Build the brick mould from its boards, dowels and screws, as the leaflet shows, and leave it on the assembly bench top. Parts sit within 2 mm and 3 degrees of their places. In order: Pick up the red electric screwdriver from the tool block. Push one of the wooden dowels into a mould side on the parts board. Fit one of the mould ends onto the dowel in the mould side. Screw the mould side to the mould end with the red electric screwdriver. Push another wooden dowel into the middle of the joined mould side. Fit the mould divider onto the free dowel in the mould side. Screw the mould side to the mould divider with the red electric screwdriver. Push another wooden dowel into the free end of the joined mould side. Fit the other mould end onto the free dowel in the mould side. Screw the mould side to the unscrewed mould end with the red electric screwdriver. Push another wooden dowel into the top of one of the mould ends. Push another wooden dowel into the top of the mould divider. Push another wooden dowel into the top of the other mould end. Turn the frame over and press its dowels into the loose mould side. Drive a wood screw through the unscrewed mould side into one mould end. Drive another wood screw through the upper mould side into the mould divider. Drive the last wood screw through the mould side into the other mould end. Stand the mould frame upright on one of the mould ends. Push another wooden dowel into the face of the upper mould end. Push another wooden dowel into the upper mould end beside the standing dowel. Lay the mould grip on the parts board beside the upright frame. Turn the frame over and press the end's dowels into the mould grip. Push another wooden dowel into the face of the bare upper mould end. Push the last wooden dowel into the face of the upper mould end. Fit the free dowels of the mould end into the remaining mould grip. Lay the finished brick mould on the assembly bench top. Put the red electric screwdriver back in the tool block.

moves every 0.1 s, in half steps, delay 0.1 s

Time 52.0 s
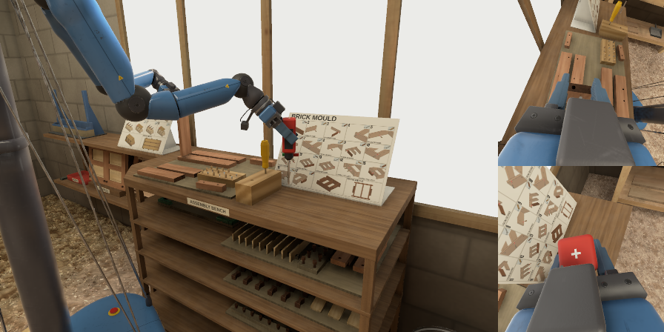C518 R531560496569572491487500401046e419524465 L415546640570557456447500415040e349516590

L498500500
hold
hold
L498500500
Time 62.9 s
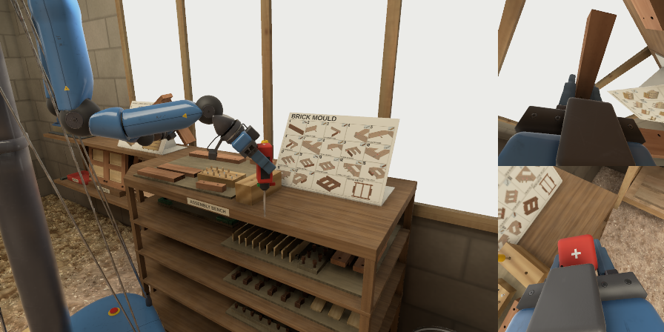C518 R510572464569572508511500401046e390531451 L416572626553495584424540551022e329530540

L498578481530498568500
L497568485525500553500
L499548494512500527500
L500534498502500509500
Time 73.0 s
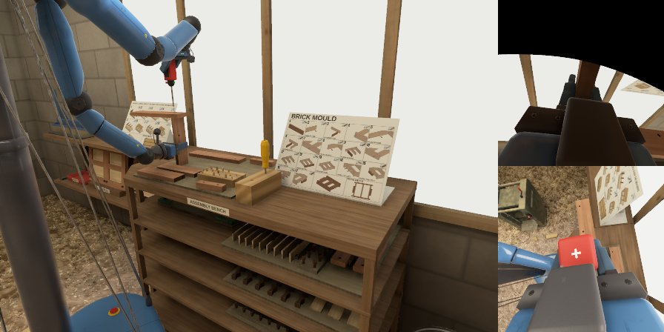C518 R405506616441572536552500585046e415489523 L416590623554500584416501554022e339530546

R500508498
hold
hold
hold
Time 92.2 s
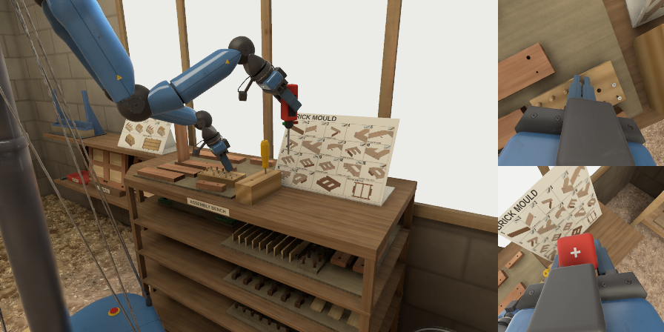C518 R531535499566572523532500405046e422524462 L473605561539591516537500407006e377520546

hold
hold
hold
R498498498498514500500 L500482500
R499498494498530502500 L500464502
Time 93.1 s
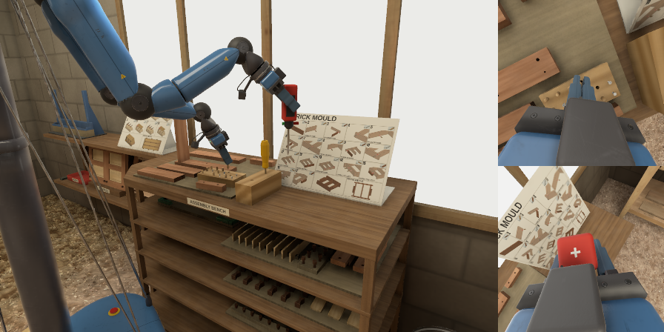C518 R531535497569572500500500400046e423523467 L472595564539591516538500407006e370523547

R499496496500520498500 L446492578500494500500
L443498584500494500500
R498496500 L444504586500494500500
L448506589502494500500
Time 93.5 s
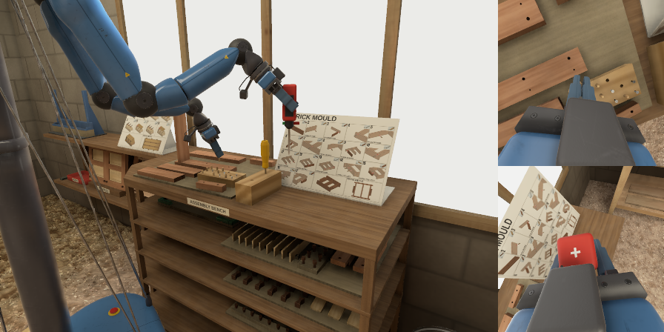C518 R531535496569571491487500401046e424522468 L460594581538591517541499409006e360526551

L450508589502494500500
L451510585500494500500
L455512576500494500500
L464516562502494500500
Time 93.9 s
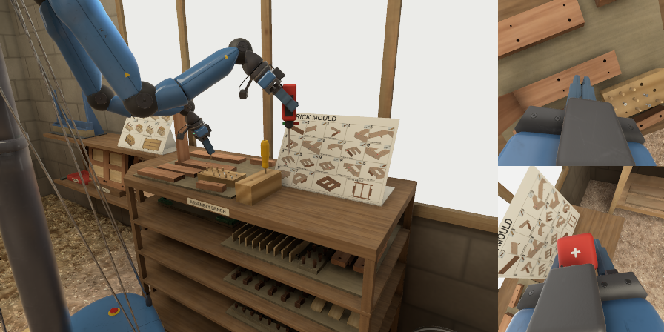C518 R531535496569571492488500401046e424522468 L449596600538591519545499411006e356527554

L478528536
L491536514
L497524503
hold
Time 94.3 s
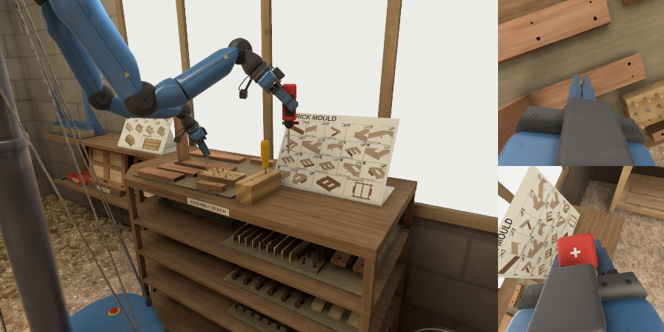C518 R531535496570571491488500401046e424522468 L445602607537591520547500412006e357527556

L498500500
hold
hold
hold
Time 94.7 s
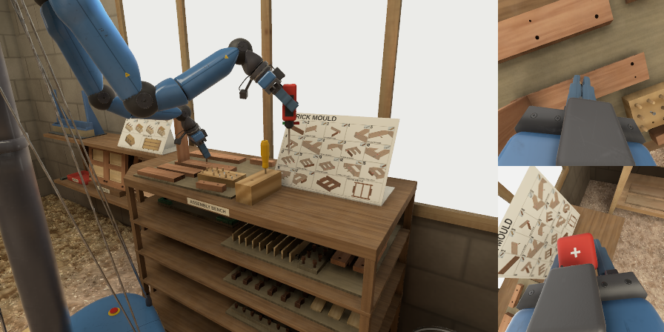C518 R531535496570571492488500401046e424522468 L445603607537591520547500412006e357527556

hold
L500502498
L498504498
L498502498
L498504498
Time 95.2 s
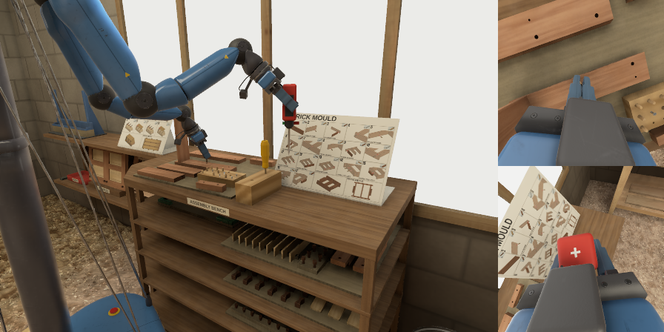C518 R531535496569571492488500401046e424522468 L445603607537591520547500412006e357527556

L498508500
L498510500
L498510500
L500510500
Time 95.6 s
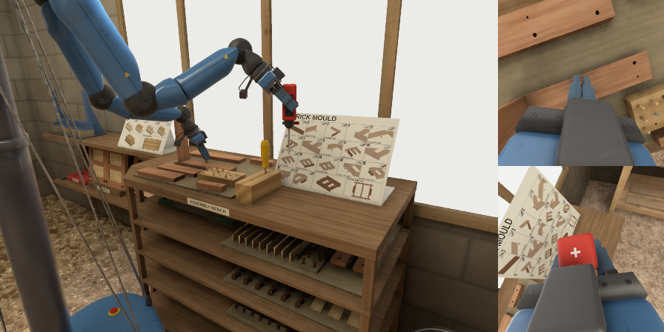C518 R531535496570571492488500401046e424522468 L444605607537591520547500412006e357527556

hold
hold
hold
L500504500
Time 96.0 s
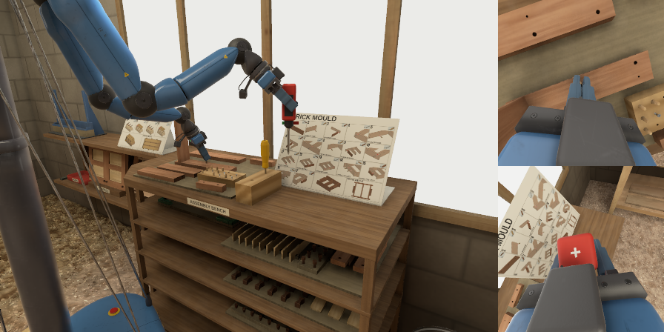C518 R531535496570571492488500401046e424522468 L444605607537591520547500412006e357526557

L500502498500500500510
hold
hold
L500500500
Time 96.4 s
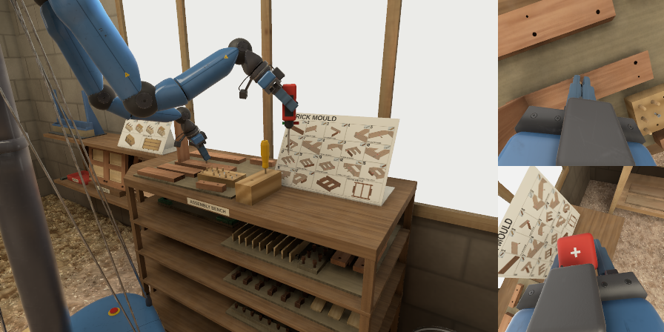C518 R531535496570571492488500401046e424522468 L444606607537591520547500412015e357527556

L500496500498500502500
L500490502494500509500
L501484504493500515500
L501482504490500518500
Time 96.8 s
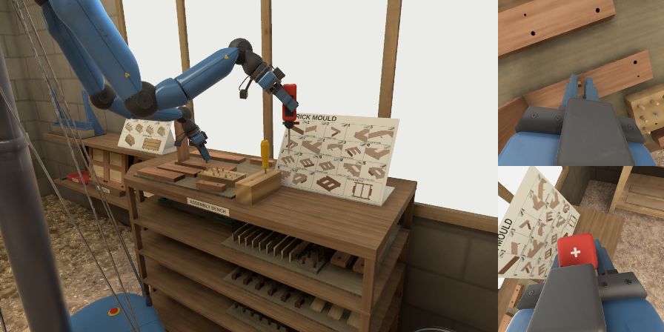C518 R531535496570571492488500401046e424522468 L445604607533593518547500412016e360525558

L502484502489500520500
L502488502
L500496500497500503500
hold
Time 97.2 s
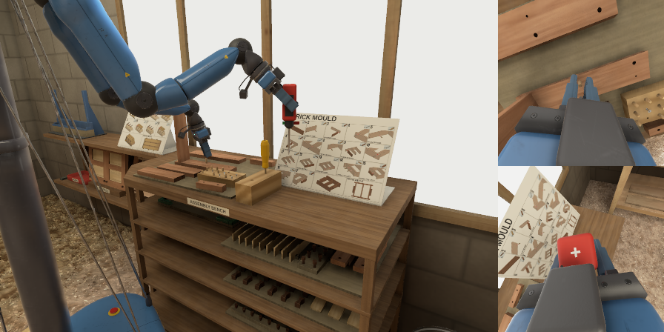C518 R531535496569571492488500401046e424522468 L445602607523597512547500412016e365523561

L498496500500500500484
hold
hold
hold
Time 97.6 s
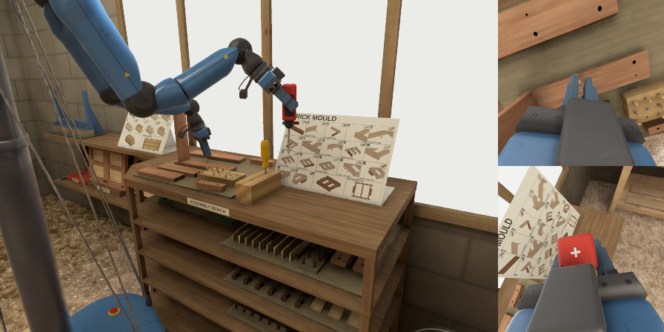C518 R531535496570571492488500401046e424522468 L445601607523597512547500412000e365523561

L500502500
L500514500
L498524500
L496530499
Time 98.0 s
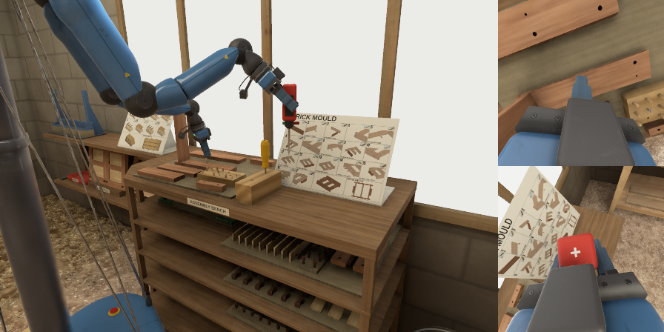C518 R531535496569571492488500401046e424522468 L445603607523597512547500412000e366523562

L496536499
L496532499
hold
hold
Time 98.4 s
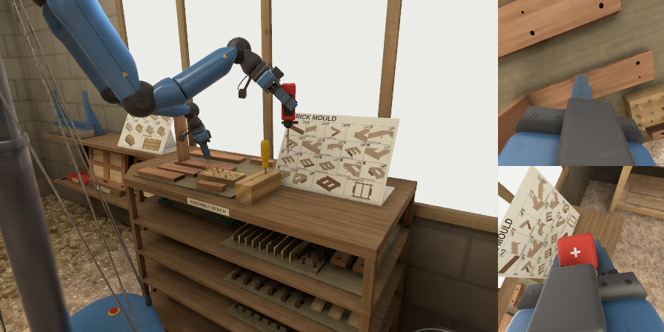C518 R530534495570571492488501401046e424522468 L445605607524596513547500412000e367522562

hold
hold
hold
hold
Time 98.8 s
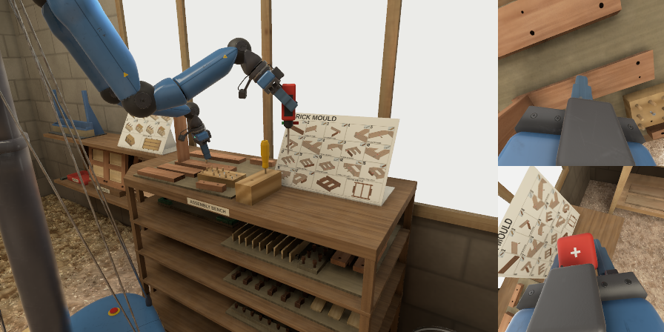C518 R531534496570571492488501401046e424522468 L445605607523596513547500412000e367522562

R487488495 L496502499
R467472483 L493476494496496499540
R451460471498504500500 L483454476488478491540
R439452462 L464448451476456487540
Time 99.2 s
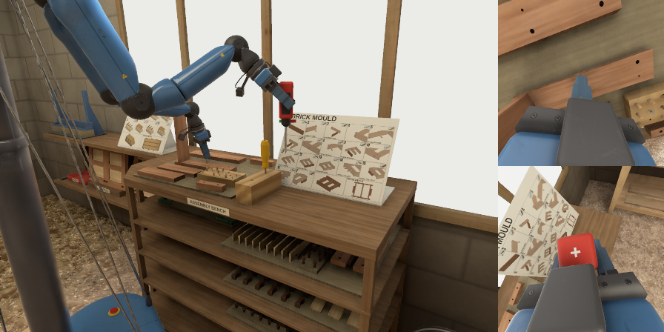C518 R527531493569571491487500401046e420524466 L445602607524597511550497413000e362525559

R439452462500504500500 L448454438468444485540
R452460467 L442458438463440484540
R473480482 L438468448458438487540
L435478461457438489540
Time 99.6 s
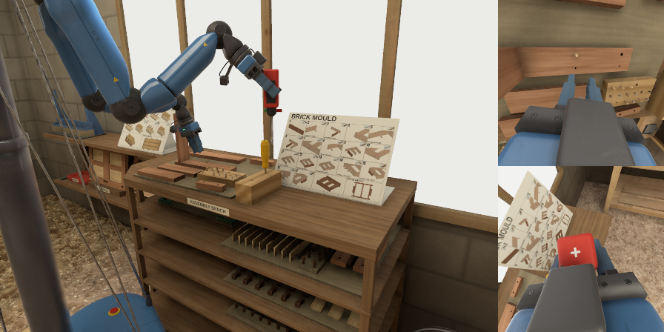C518 R515522486570571490485500401046e416526463 L433592594533595499579472445039e346529551

L432488475457438491527
L430492485455440492500
L430494491452442496500
L433498498451442500500
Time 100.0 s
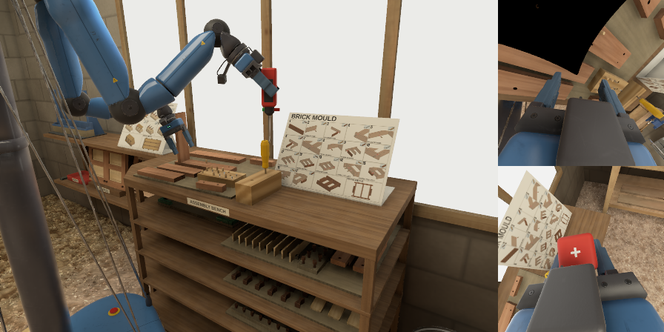C518 R516523486569571489485500401046e416526463 L418589589542589485590457497073e334531543

L445506507451444500500
L460512516451444502500
L470518526448446503500
L477522532448448505500
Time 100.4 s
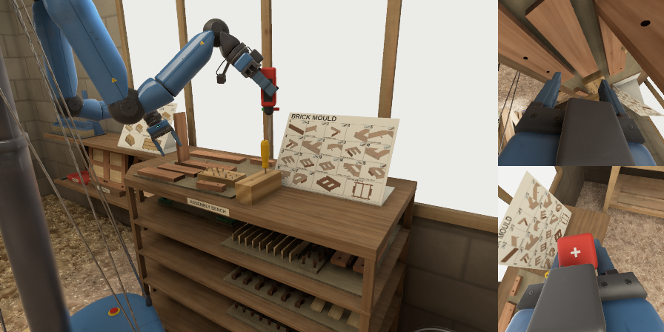C518 R515522486569571489485500401046e416526463 L407591591552581473579466551073e334531542

L481526533447452507500
L481530529451458510500
L486540519466472507500
L492546508483486502500
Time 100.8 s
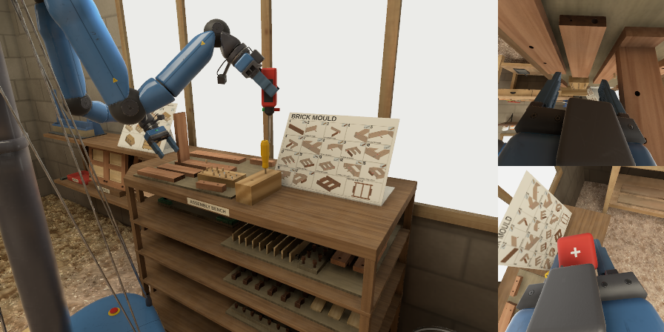C518 R515522486569571489485500401046e416526463 L403597598559572463557496582073e338530551

L497532503496494501500
hold
hold
hold
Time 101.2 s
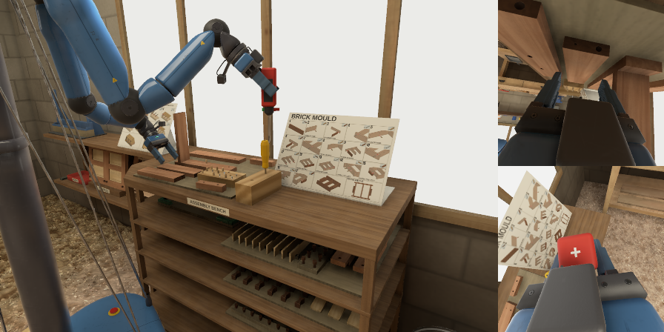C518 R515522486569571489485500401046e416526463 L403603598560570462554500584073e338530553

hold
L498516500500500502500
L496532499
L496536499
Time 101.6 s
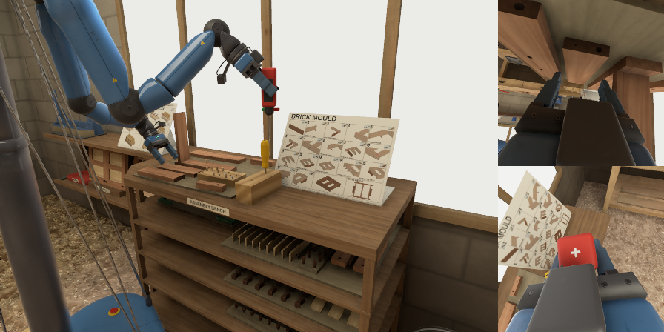C518 R515522486569571489485500401046e416526463 L403605598560571462554500584073e339530555

L498532500
L500518502
hold
L498500500
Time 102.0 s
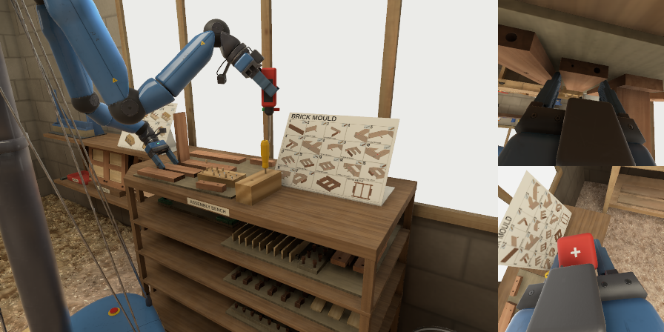C518 R515522486569571489485500401046e416526463 L403611598560571462554501584073e340529557

L498500498500500500460
L498500498500500500460
L498500500500500500460
L500498500500500500460
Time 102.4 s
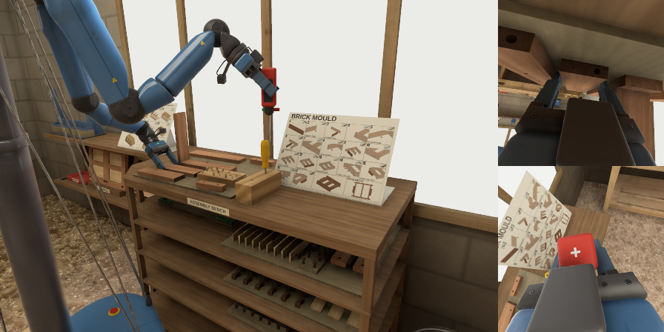C518 R515522486569571489485500401046e416526463 L402611598559571462554501584065e340529557

L500498500500500500490
L500498500500500500490
L498500500500500500490
hold
hold
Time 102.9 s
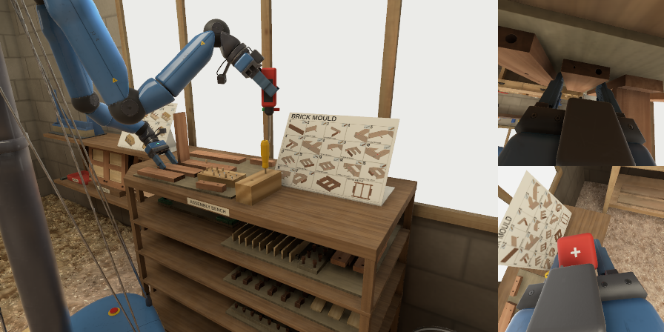C518 R515522486569571489485500401046e416526463 L402611598560571462554501584064e340529557

L500498500
hold
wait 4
L498476500
L498452500
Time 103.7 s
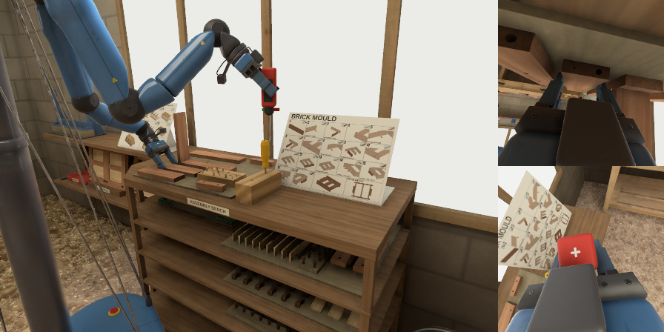C518 R515522486569571489485500401046e416526463 L402609598559571462554501584064e339529556

L496442499502500502500
L490440498503500505500
L477432495507500514500
L462424494511502525500
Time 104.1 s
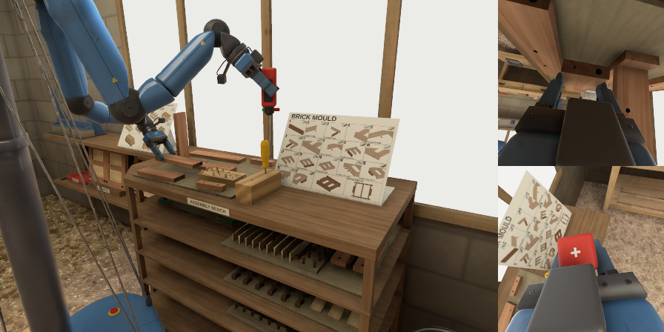C518 R515522486569571489485500401046e416526463 L400595598554576465553501585064e336530548

L455416492514502530500
L453416492514500532500
L457426493512500527500
L466440495509500523500
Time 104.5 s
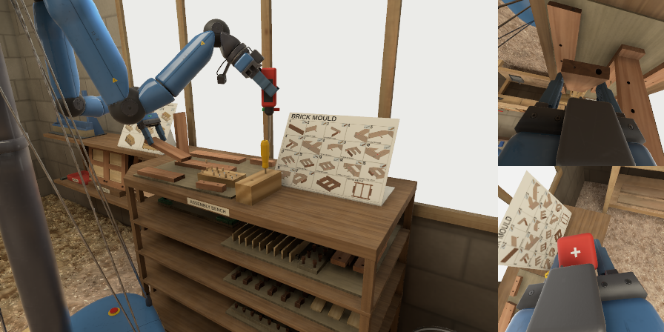C518 R515522486569571489485500401046e416526463 L390578596535590474553504585064e333531541

L480466496505500513500
L494488499
hold
hold
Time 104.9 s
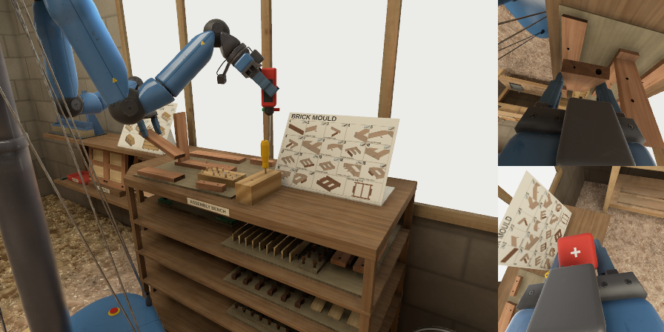C518 R515522486569571489485500401046e416526463 L388573596529593476553505585064e333531540

hold
hold
L498498500498500498500 B502497502
B505487505
B510473509
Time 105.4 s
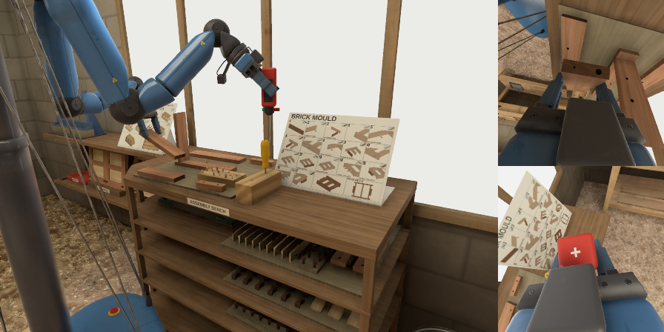C518 R516522487569571490485500401046e418526462 L387574596530592476553505585064e334531539

B516460514
B520451517
B521447518
L507498495 B520447517
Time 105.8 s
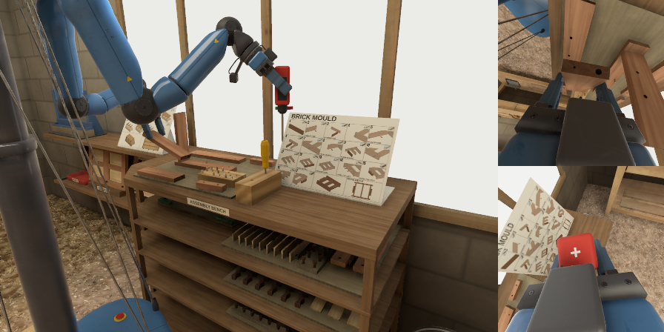C518 R531522483570571493490500401046e436526453 L398574586531592477549505587064e349531525

B518453516
B515463514
B510476510
B504489504
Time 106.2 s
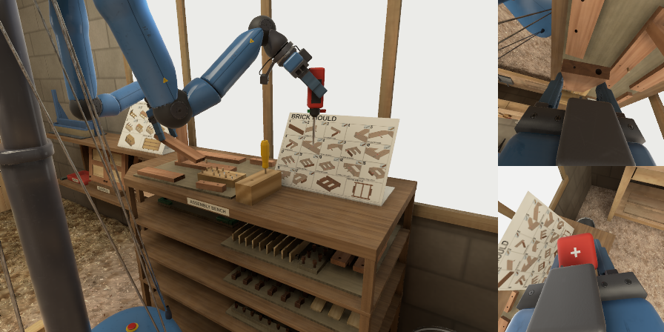C518 R550523477570572496494500400046e452526446 L412573575531593479545505589064e362531514

B502493503
B504484506
B509468511
B513454515
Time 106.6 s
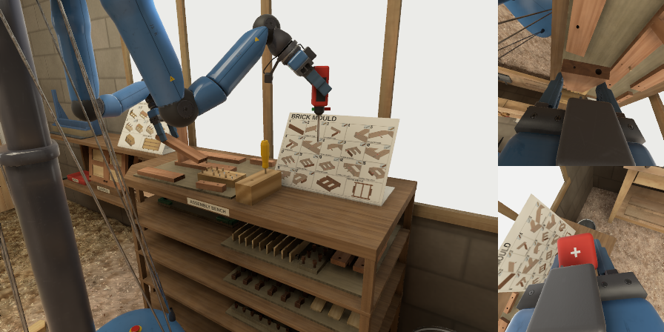C518 R551521479571571497496499400046e458526443 L412574574533592478543506590064e367531510

B515446517
B516443518
B515446518
B513454516
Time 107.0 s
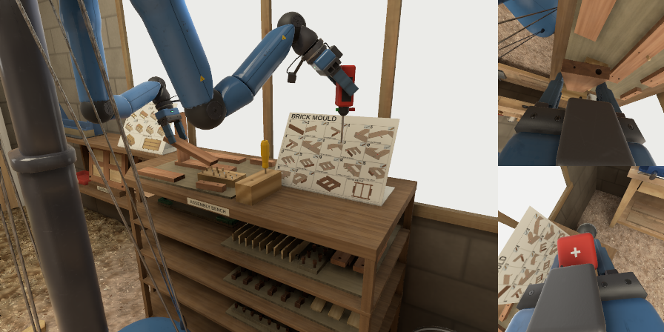C518 R573523471570572501501500400046e479526432 L429573558533593481538505592064e385531494

B510465513
B506479508
hold
hold
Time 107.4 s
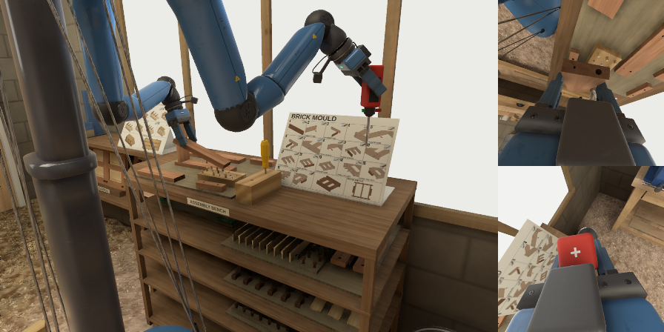C518 R583523469570572503505500400046e489526428 L436574552534592482535505593064e393531487

hold
hold
hold
hold
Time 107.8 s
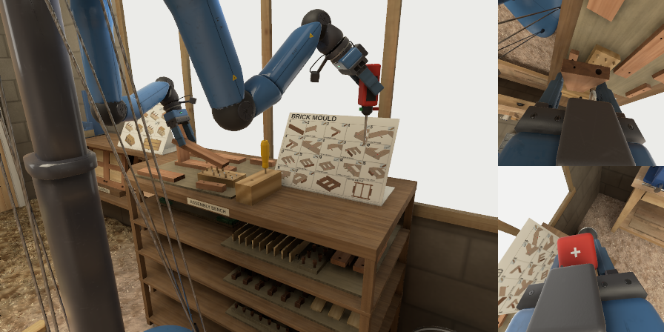C518 R581522470570571503504500400046e488526428 L434574553534592482535505593064e392531488

hold
hold
hold
hold
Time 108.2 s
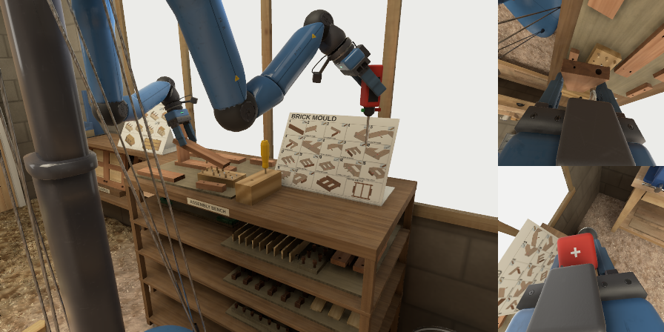C518 R583523470570571503504500400046e489526428 L436574552534592482536505593064e392531487

L502488521508502508500
L511476541519506518500
L520464560525508528500
L523458573528508533500
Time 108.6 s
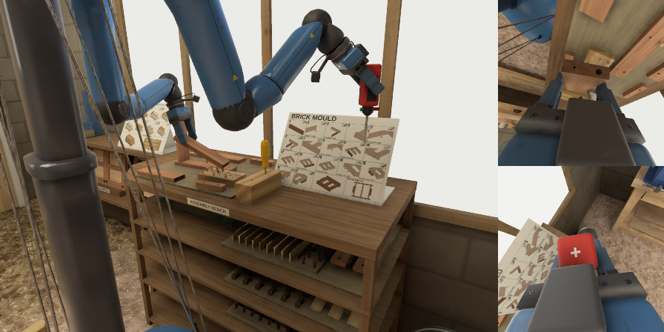C518 R582522470570571503504500400046e489526428 L437570559524597490538500593064e395530494

L522452578529510535500
L519452580531510537500
L516456579528510539500
L512462574526508542500
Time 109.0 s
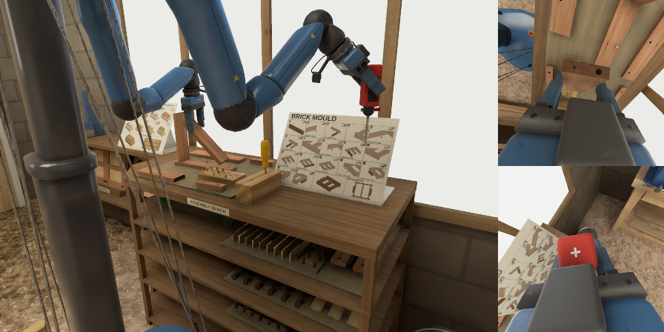C518 R582522470570571503504500400046e489526428 L441561576495599511546492589064e405528507

L506470569523506544500
L500476564521504544500
L497480561521502544500
L495484558519502543500
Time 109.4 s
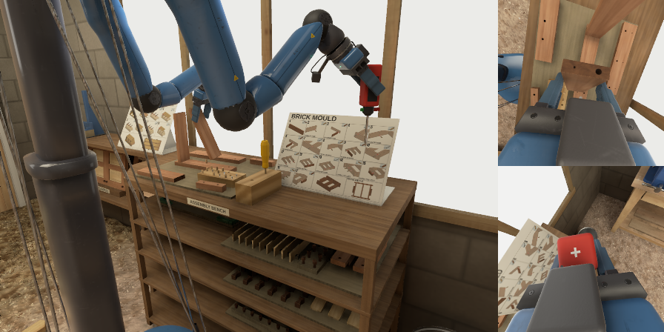C518 R582522470570571503504500400046e489526428 L443555591463589528552494585064e416524517

L496492548514502538500
L496502538512500531500
L495524521506500518500
L496538507503500507500
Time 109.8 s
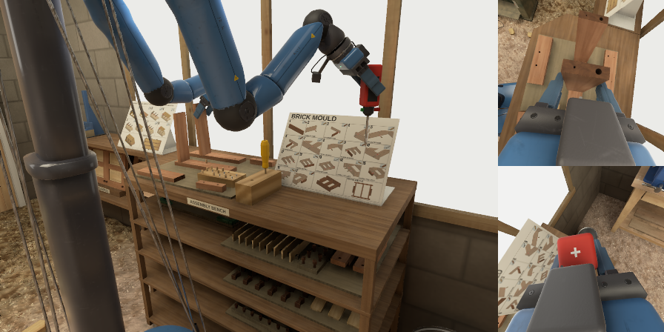C518 R582522470570571503504500400046e489526428 L442554601441572537553499585064e422520521

L498528502
hold
hold
hold
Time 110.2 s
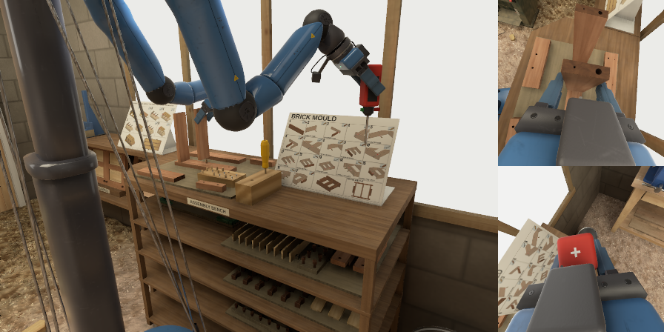C518 R582522470570571503504500400046e489526428 L442559602441571537553500585064e422520521

hold
hold
L498500498
L501500496
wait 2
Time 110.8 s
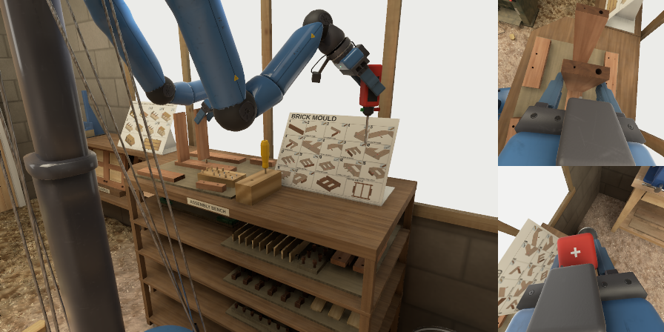C518 R582522470570571503504500400046e489526428 L442560602441571537553500585064e422520521

L498498500502500502500
hold
hold
L500502500
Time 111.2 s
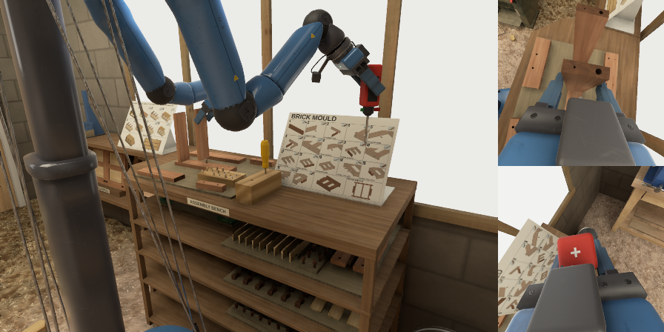C518 R582522470570571503504500400046e489526428 L442560602440571538553500585064e422520521

L500508500502502500500
L498514500
L498520500
L498520500
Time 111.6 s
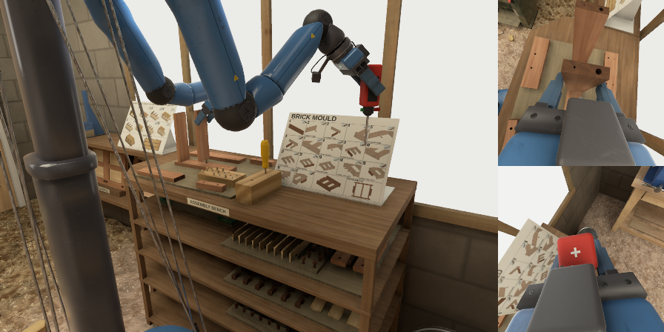C518 R582522470570571503504500400046e489526428 L442562602440570539554499584064e422520521

L498520500
L498518500
hold
hold
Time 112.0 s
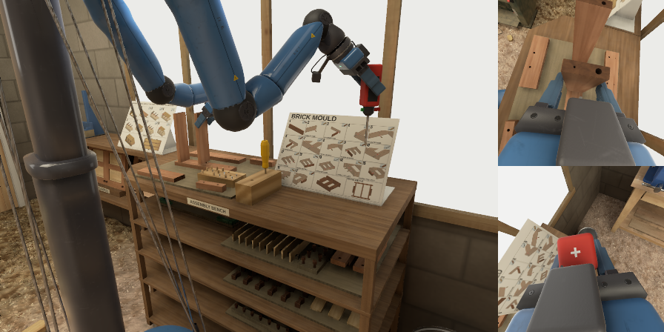C518 R582522469570571503504500400046e489526428 L442564601440570539554499584064e423520521

hold
L498508502
L498504502498500500516
L498502502
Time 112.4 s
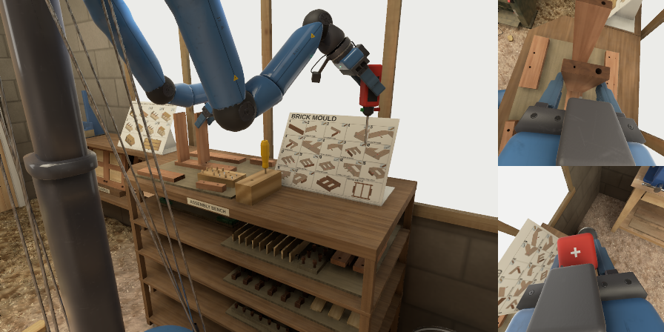C518 R582522469570571503504500400046e489526428 L442564602440570539554499584064e423520521

hold
L498500500
L498494500
L496478501
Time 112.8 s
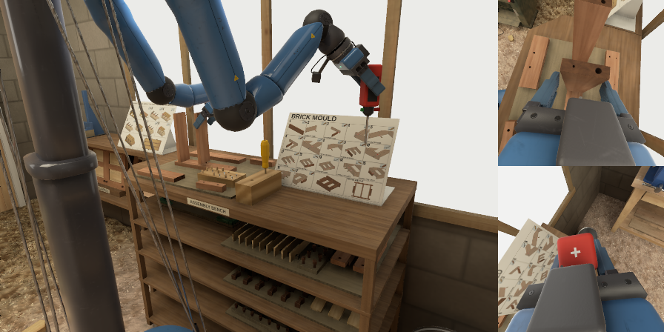C518 R582522470570571503504500400046e489526428 L442564602440570538554500584080e422520521

L494460507
L492446510
L491438512
L492440510
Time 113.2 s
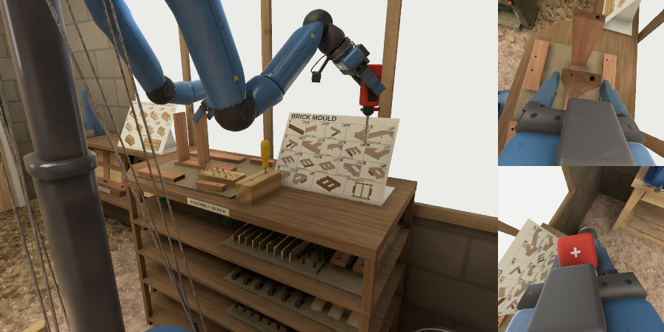C518 R582522470570571503504500400046e489526428 L441555604440570538554500584080e422519522

L492450508
L495472505
hold
hold
